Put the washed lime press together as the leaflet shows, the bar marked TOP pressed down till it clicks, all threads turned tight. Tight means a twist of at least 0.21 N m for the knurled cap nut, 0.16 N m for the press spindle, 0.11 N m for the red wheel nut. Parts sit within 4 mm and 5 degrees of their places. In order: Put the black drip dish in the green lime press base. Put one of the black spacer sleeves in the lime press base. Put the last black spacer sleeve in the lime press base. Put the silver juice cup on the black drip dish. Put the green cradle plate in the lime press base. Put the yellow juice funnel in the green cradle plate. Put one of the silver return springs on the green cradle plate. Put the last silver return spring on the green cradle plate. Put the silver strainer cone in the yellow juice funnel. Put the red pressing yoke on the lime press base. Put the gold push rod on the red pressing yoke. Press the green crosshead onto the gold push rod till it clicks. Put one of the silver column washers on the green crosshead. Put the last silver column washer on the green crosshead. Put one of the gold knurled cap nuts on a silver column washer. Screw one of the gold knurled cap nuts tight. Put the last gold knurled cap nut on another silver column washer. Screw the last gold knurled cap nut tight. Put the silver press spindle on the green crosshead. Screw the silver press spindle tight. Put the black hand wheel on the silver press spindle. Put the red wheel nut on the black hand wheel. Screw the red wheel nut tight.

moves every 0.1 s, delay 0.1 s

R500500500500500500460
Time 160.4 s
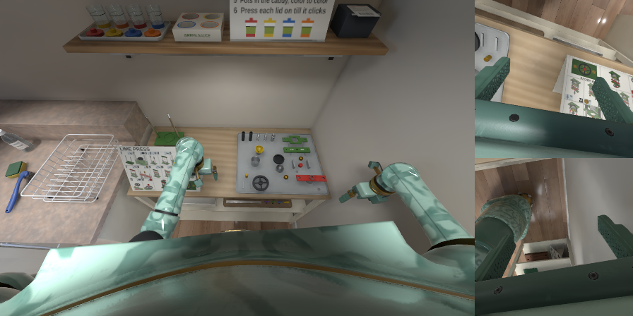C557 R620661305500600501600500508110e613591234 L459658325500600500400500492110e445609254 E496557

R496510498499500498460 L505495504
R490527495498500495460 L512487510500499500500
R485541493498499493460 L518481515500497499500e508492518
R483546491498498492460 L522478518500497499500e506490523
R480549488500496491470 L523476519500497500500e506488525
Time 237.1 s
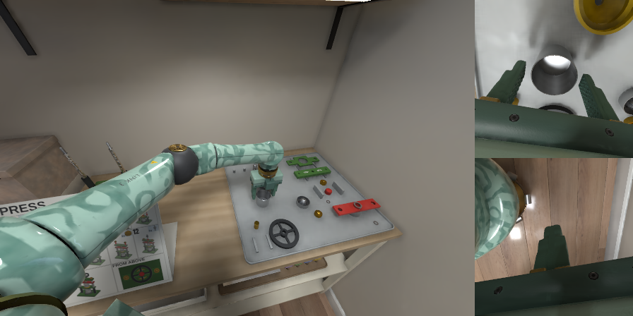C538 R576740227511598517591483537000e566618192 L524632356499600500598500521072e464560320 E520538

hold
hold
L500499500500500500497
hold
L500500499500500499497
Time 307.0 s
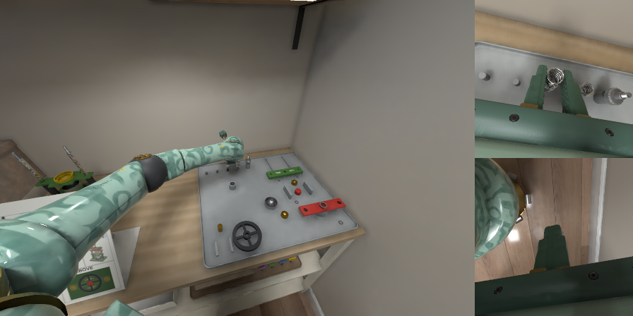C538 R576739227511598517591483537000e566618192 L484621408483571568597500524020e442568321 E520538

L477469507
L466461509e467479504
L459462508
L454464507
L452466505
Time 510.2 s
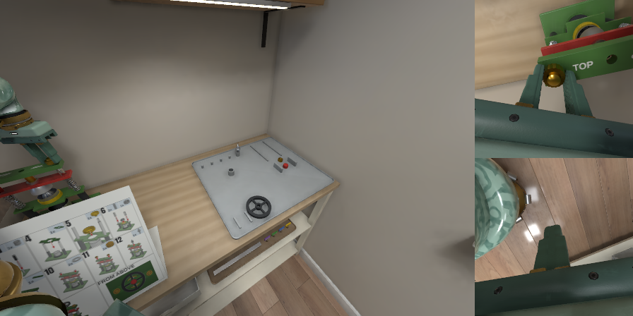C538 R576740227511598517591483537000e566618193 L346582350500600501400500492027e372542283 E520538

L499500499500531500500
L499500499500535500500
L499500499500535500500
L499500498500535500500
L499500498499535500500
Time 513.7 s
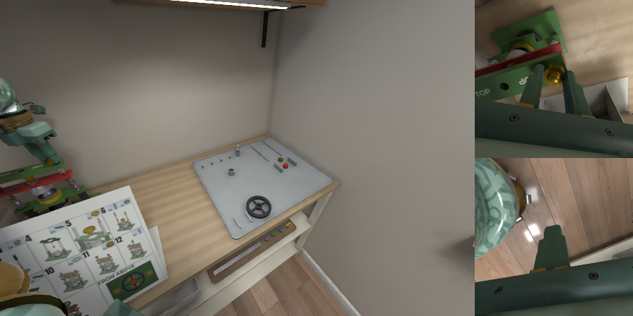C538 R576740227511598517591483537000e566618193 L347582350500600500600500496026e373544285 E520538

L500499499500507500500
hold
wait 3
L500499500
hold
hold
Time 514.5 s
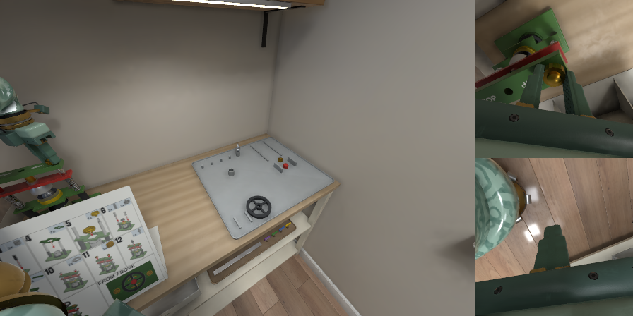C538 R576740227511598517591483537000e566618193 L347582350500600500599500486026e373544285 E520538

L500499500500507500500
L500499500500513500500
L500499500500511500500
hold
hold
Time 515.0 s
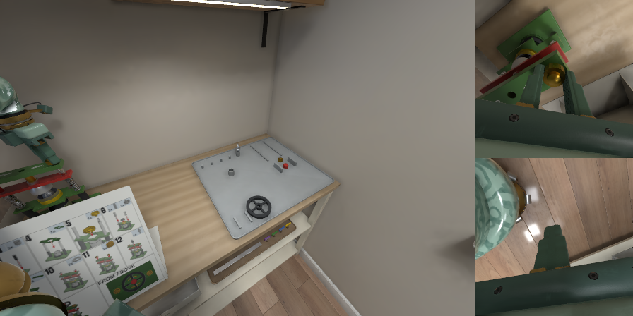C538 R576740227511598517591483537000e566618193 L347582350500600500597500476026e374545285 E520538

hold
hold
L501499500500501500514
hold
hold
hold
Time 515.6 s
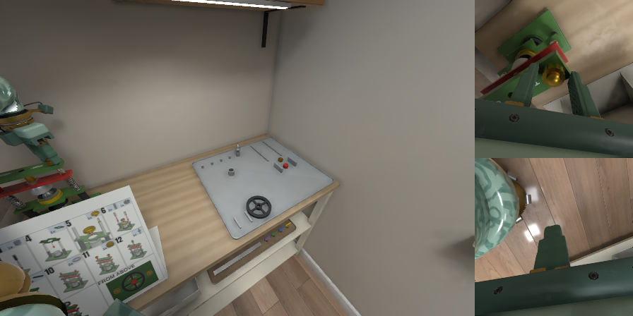C538 R576740227511598517591483537000e566618193 L347582350500600500597500475040e374545285 E520538

L500496499
L499490500
L501484498500501500500
L505479495500502500500
L512479486500503500500
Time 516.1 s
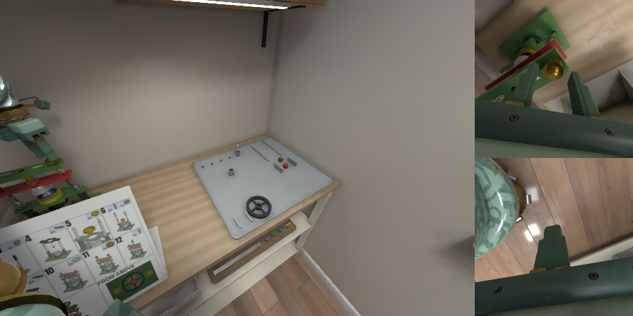C538 R576740227511598517591483537000e566618193 L347577349500600500596500474040e374544286 E520538

L521486476500503500500e481461457
L526497470500503500500
L525509472500503498500
L517511482
L508507493
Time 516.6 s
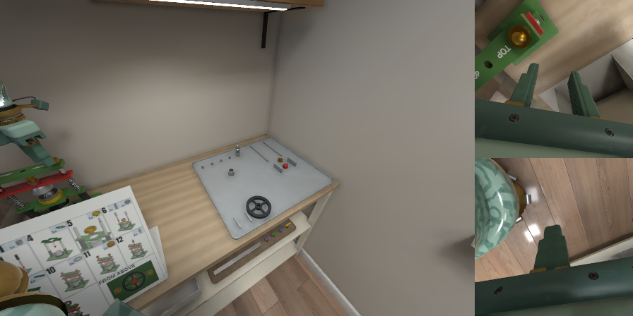C538 R576740227511598517591483537000e566618194 L358575338499600500595501468040e368529269 E520538

L502502498
hold
hold
B501499498
B505498492
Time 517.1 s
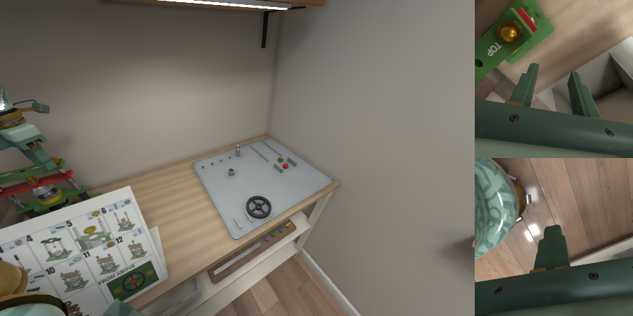C538 R576740227511598517591483537000e566618194 L359576337500600500595500468040e367527266 E520538

B511496483
B516494474
B521491465
B526489458
B530487452
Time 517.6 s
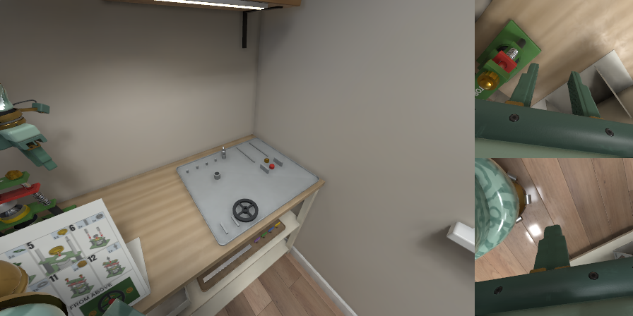C538 R577740227511598517591483537000e566618194 L359576337501600500595499468040e366527263 E520538

B533486446
B535484442
B536484441
B537484440
B537484441
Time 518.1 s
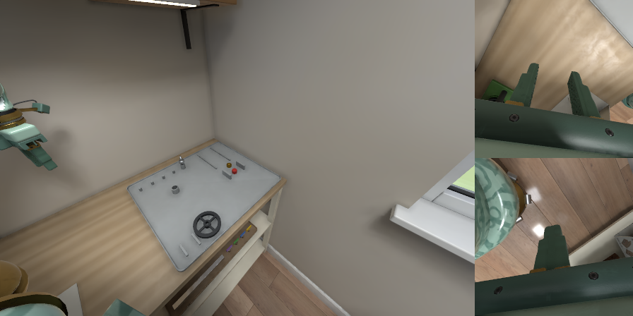C538 R576740227511598517591483537000e565618194 L359576337500600500595500468040e365527261 E520538

B535484443
B532486447
B529488453
B525489460
B520491467
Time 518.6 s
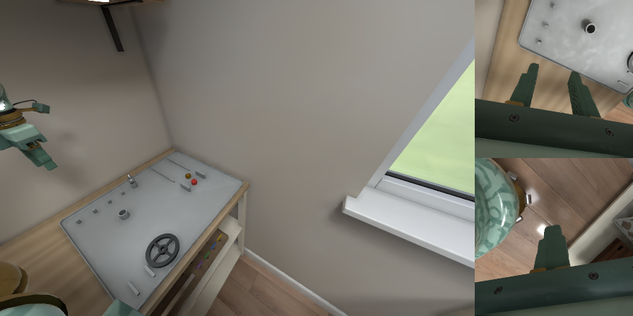C538 R576740227511598517591483537000e565618194 L359576337500600500595500468040e366527263 E520538

B515494475
B510497485
hold
hold
hold
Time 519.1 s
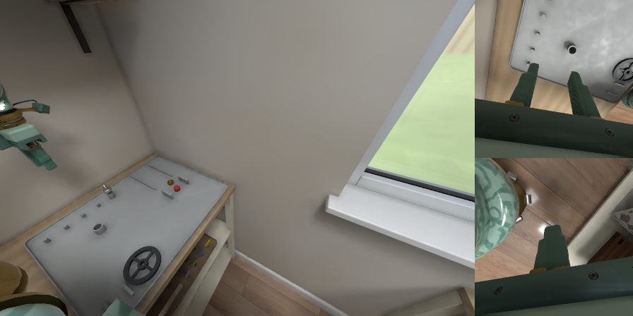C538 R576740227511598517591483537000e566618194 L359576337500600500595500468040e367527266 E520538

hold
hold
hold
hold
hold
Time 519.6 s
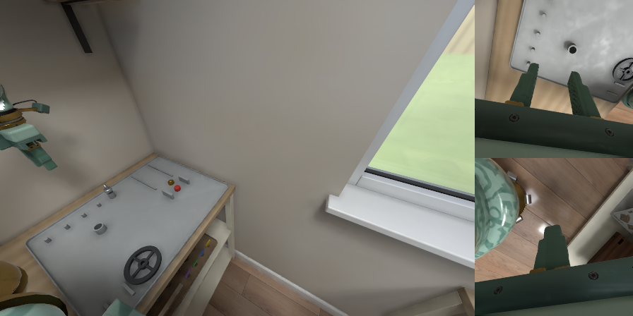C538 R576740227511598517591483537000e566618194 L359576337500600500595500468040e367527266 E520538

hold
L511509503
L522520507
L530530511
L533535515
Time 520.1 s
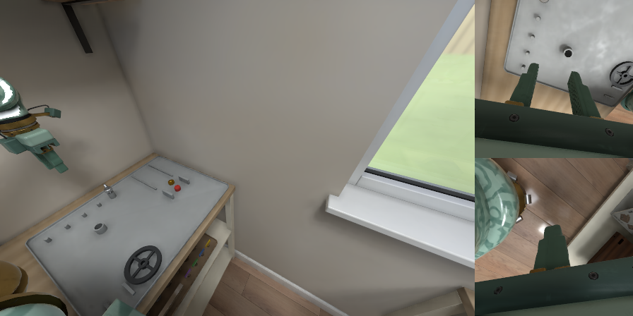C538 R576740227511598517591483537000e566618194 L365581339500600500595500468040e367528267 E520538

L534536519
L534535521
L535533523
L535531525
L535530527
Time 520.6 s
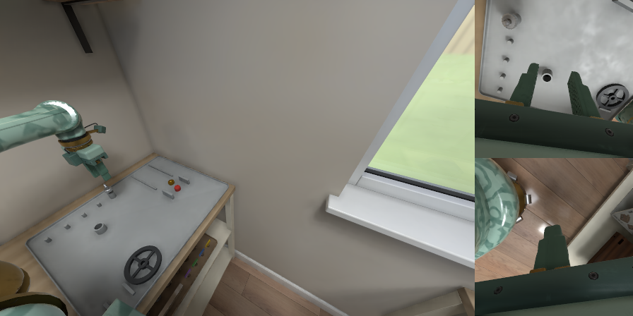C538 R576740227511598517591483537000e566618194 L382600350500600500595499468040e370539278 E520538

L535529528
L535527530
L535525531
L535524533
L535524533
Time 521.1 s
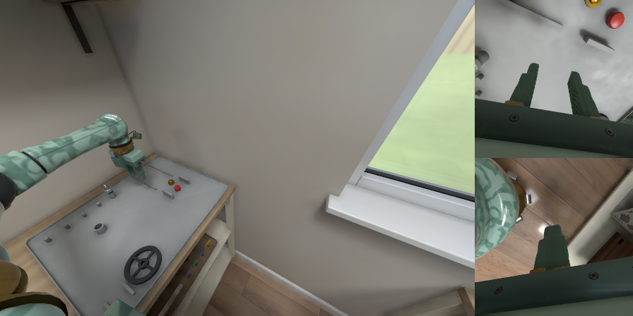C538 R576740227511598517591483537000e566618194 L400614366501600499595499468040e381556294 E520538

L534524533501500501500
L532523533
L527523528
L520521521
L510513511
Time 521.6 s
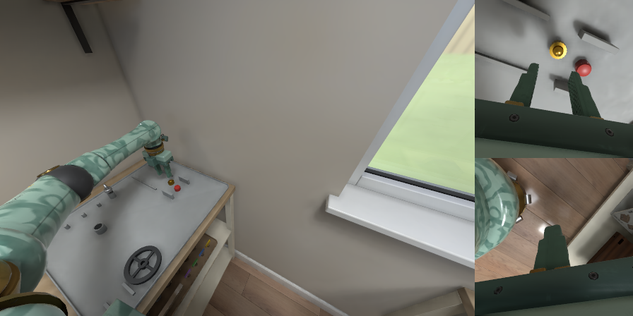C538 R576740227511598517591483537000e566618194 L416627381500600499595499468040e402567310 E520538

L502504504
hold
hold
hold
L500500500
hold
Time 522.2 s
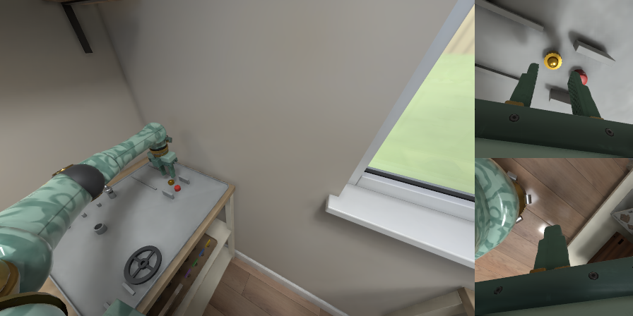C538 R576740227511598517591483537000e566618194 L418629384500600500595500468040e407568312 E520538

L500501501
hold
hold
hold
L498510499
L498521498
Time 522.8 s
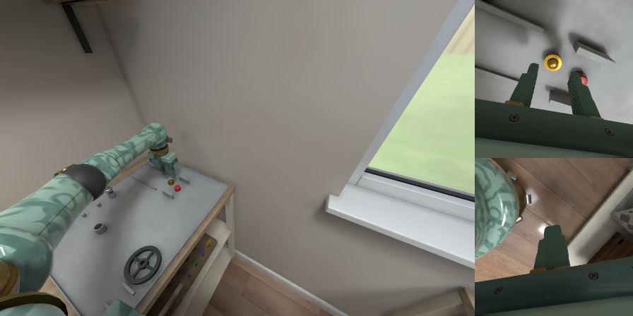C538 R576740227511598517591483537000e566618194 L418630384500600500595500468040e408568313 E520538

L499525498
L500521499501500500500
L500515500
L499510499
L500505499
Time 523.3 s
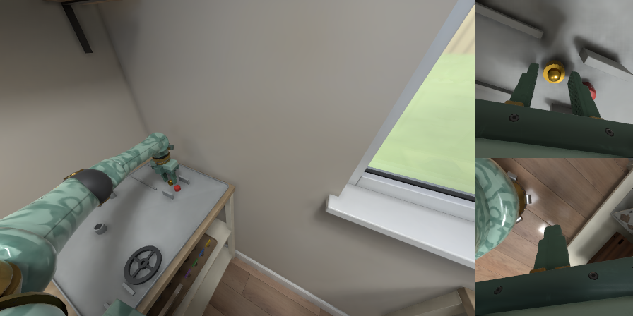C538 R576740227511598517591483537000e566618194 L417640384500600500595500468040e411572312 E520538

L500502500
hold
L500499500500500500497
hold
L500499500500500500497
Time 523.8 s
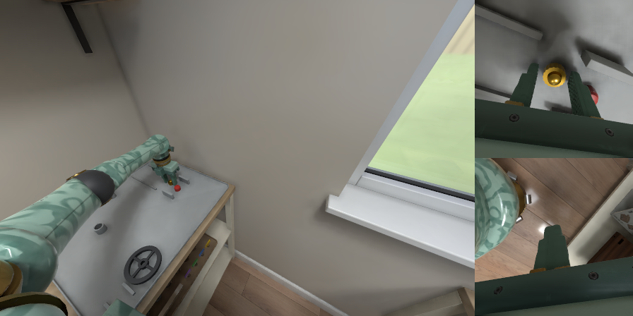C538 R576740227511598517591483537000e566618194 L417642383500600500595500468037e411573312 E520538

hold
L500500500500500500497
hold
L500499499500500500497
L500499499
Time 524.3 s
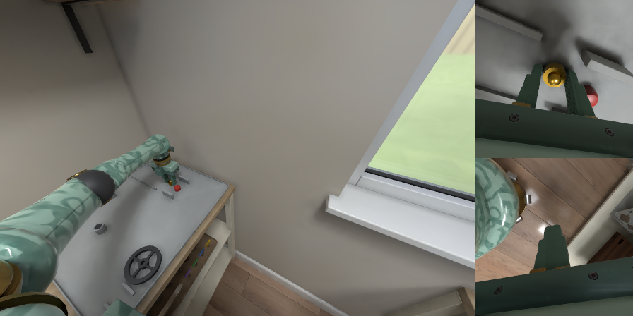C538 R576740227511598517591483537000e566618194 L417642384500600500595500468031e411573313 E520538

L500500500500500500497
L500500500
L500499500500500500497
L500495500
L500490500
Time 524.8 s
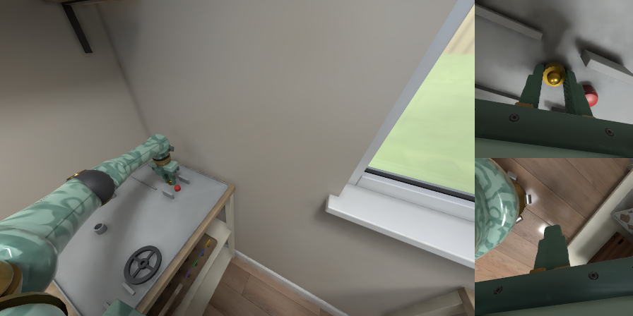C538 R576740227511598517591483537000e566618194 L417642383500600500595500468027e411573312 E520538

L500484500
L500482499
L500487499
hold
L500499500
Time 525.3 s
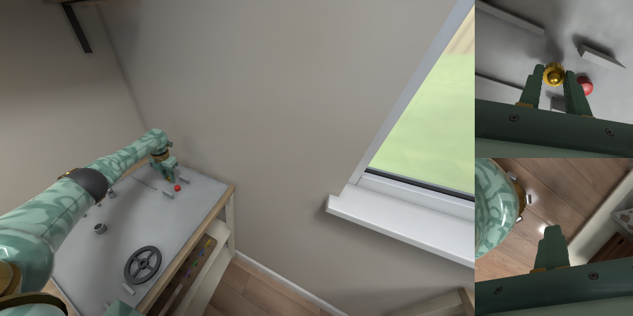C538 R576740227511598517591483537000e566618194 L417635383500600500595500468027e408571312 E520538

hold
L500497500500498500500
L503485501500490500500e495491501
L505471502500480500500e493486502
L505460502500473500500
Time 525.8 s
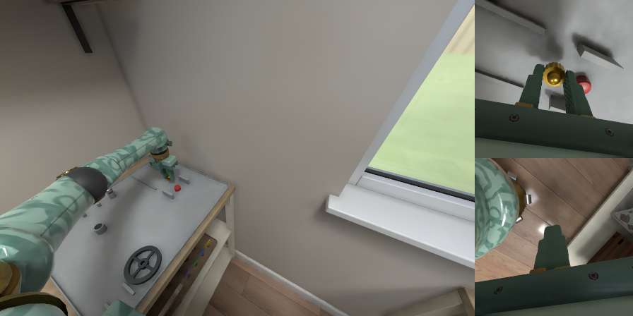C538 R576740227511598517591483537000e566618194 L418633384500600500596500474027e408569312 E520538

L504457502500470500500
L501456502500468500500
L499457500500468500500
L495458498499468500500
L491459496499468500500
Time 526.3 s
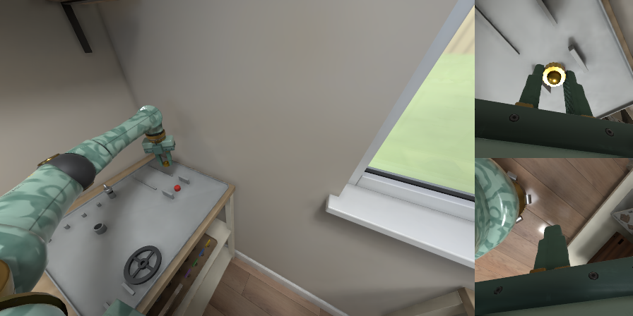C538 R576740227511598517591483537000e566618193 L419611384500600501596500527027e404560313 E520538

L487459495500468500500
L484460493500469500500
L479462491499469500500
L475464489499468500500
L471466487500468500500
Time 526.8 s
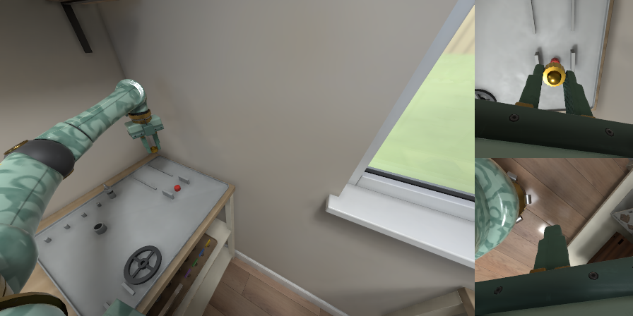C538 R576740227511598517591483537000e566618193 L412591381500600501567499575027e398550312 E520538

L468467486500468500500
L464469484499468501500
L461471483499468500500
L458473481500468500500
L455476480500468500500
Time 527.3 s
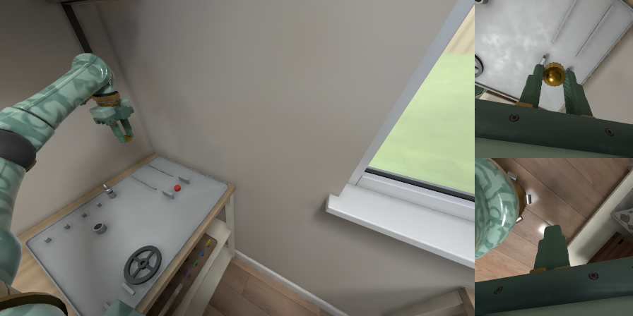C538 R576740227511598517591483537000e566618193 L395574374500600500515500599027e389541305 E520538

L452480478500468501500
L450483478500469501500
L450488478500469500500
L450494477499468500500
L452502478499468500500
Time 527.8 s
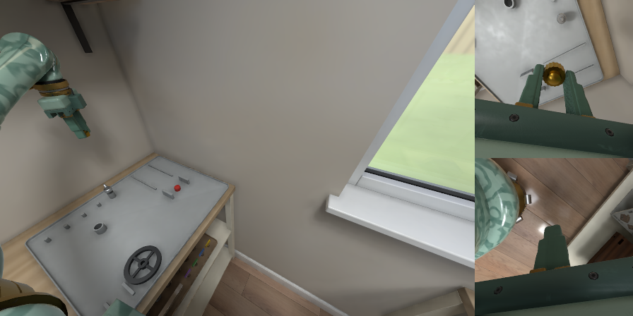C538 R576740227511598517591483537000e566618193 L370565362500600501458500591027e381537296 E520538

L457509480500470501500
L469517486500473501500
L481522491500478501500
L491516496500487501500
hold
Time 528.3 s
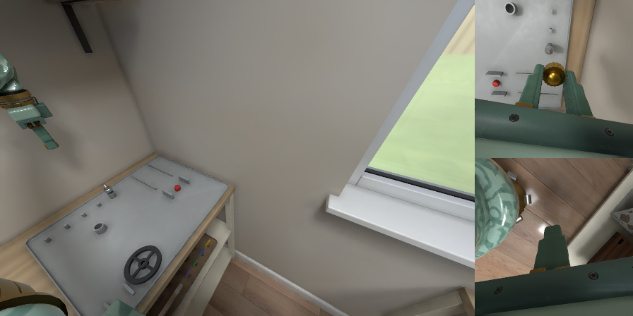C538 R576740227511598517591483537000e566618193 L351571354500600500419500559027e376538290 E520538

hold
hold
hold
B499500501
B494502508
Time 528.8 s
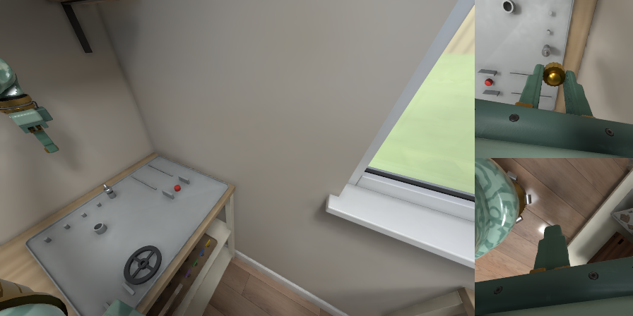C538 R576740227511598517591483537000e566618193 L350572353500600500417500555027e376538289 E520538

B484505521
B473508536
B463511549
B456513557
B453513560
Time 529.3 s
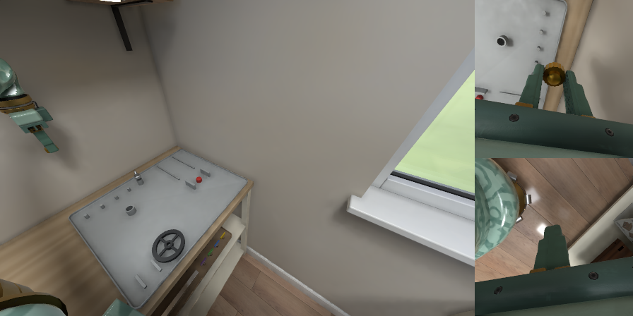C538 R576740227511598517591483537000e567618194 L350573353499600499417500555027e379538293 E520538

B454512559
B459511554
B467510543
B478507529
L502500502 B489504515
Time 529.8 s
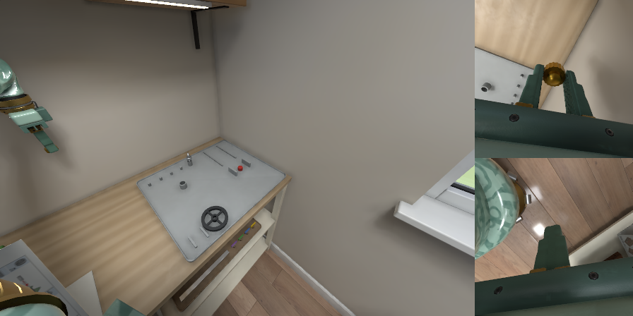C538 R577740227511598517591483537000e567618194 L350573354500600500417500556027e378538292 E520538

B494504509
B491508514
B484513525
B477517535
B472521543
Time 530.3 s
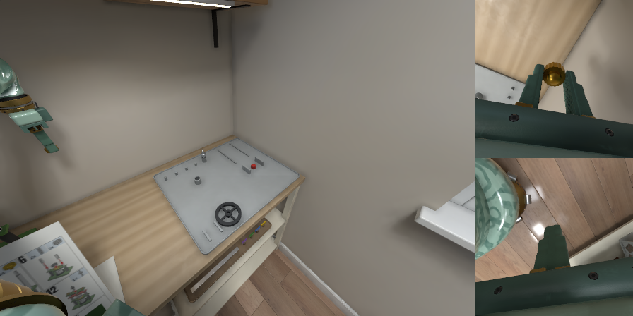C538 R576740227511598517591483537000e567618193 L350573353499600499417500556027e378538291 E520538

B469523548
B468524551
B467525551
B469524548
B473520542
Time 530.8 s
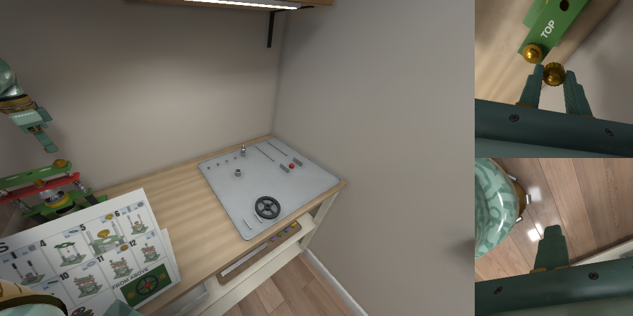C538 R576740227511598517591483537000e568618193 L350573353500600500417500556027e379538292 E520538

B478516534
B485512524
B492507513
hold
hold
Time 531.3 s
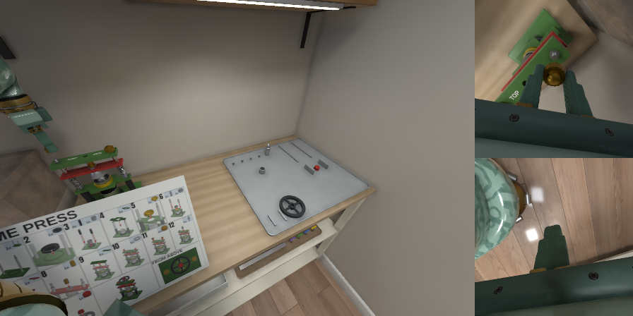C538 R577740227512598517591483537000e567618194 L350573353500600500417500556027e377538289 E520538

hold
hold
hold
hold
hold
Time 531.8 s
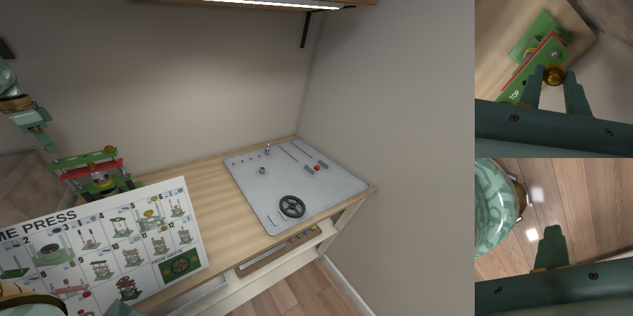C538 R576740227511598517591483537000e566618193 L350573353500600500417500556027e376538289 E520538

hold
hold
L498505497
L497510494
L496511493
L496509494501500499500
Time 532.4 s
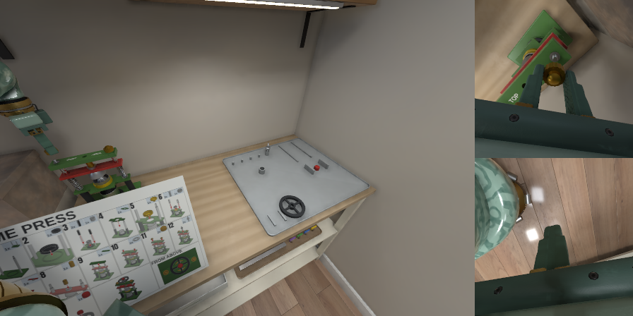C538 R576740227511598517591483537000e566618193 L350575352499600500417500556027e375539287 E520538

L498507497
L499506498
L500504499
L500503500
L500502500
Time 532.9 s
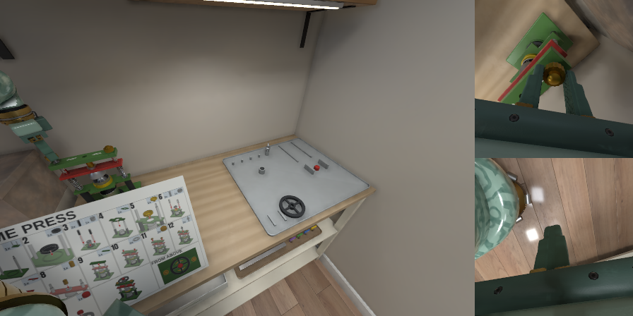C538 R576740227511598517591483537000e566618193 L348579351500600501417500556027e373540284 E520538

L501501500
L501501500
L500501499
L500502499
hold
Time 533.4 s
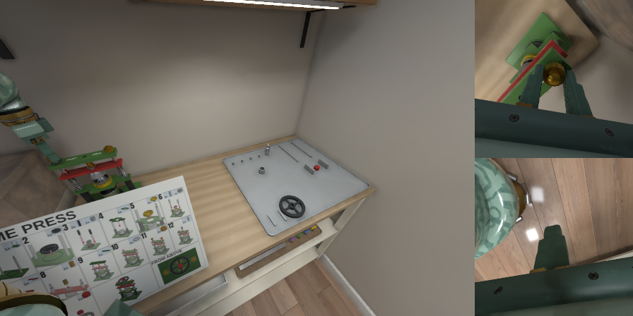C538 R576740227511598517591483537000e566618193 L348580351500600501417500556027e373540284 E520538

L500500500
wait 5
L500499499
hold
hold
hold
L500500499500512500500
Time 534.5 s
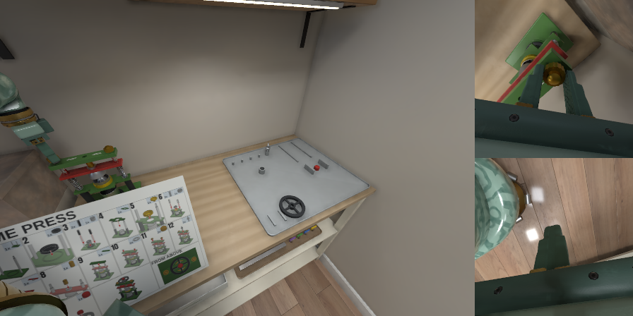C538 R576740227511598517591483537000e566618193 L348580351500600501417500556027e373540284 E520538

L501500499500534500500
L501501499500550500500
L500501499500556500500
L500501499500557500500
L501500498499557500497
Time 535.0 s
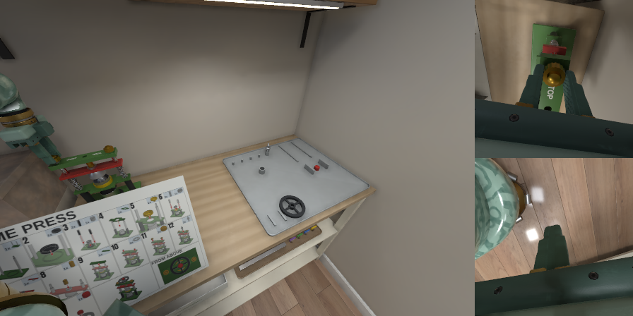C538 R576740227511598517591483537000e566618193 L349581351500600501474499597027e373540284 E520538

L500500498499557500500
L500501498500557499500
L500501498500557499500
L500500498499557500500
L500500498499557500500
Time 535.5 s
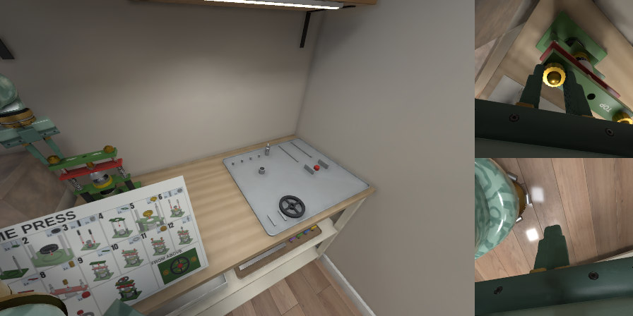C538 R576740227511598517591483537000e566618193 L348581350500600500570499572027e373540283 E520538

L500501498499557500500
L500501498499557499500
L500501499499557499500
L500501499500544499500
L500500499500523500500
